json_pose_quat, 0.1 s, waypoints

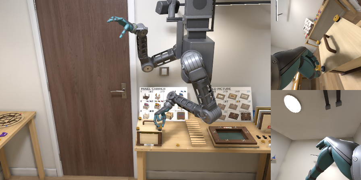R 503 91 834, 53 77 -34, 48 6 88, 96, tips 15 -12 123, 21 106 124, 4 106 125, -13 107 122. L 223 93 164, -7 50 -86, -95 -30 -10, 17, tips 15 -30 125, 24 -64 126, 6 -60 125, -10 -41 61. Base. Camera 210 1598 992, 11 -93 -35, -99 -11 -3
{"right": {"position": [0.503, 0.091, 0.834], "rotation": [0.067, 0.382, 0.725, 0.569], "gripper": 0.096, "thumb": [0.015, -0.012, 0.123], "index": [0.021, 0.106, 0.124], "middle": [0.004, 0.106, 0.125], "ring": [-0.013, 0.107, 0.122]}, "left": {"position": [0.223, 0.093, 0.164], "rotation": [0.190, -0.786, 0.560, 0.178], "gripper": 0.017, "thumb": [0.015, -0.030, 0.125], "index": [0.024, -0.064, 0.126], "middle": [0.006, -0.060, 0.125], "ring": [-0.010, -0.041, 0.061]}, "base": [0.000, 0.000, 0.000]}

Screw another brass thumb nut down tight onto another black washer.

{"right": {"position": [0.503, 0.091, 0.835], "rotation": [0.072, 0.382, 0.724, 0.570]}, "left": {"position": [0.224, 0.093, 0.163], "rotation": [0.190, -0.786, 0.561, 0.178], "gripper": 0.002, "thumb": [0.016, -0.034, 0.123], "index": [0.023, -0.060, 0.125], "middle": [0.006, -0.059, 0.124], "ring": [-0.010, -0.041, 0.060]}}
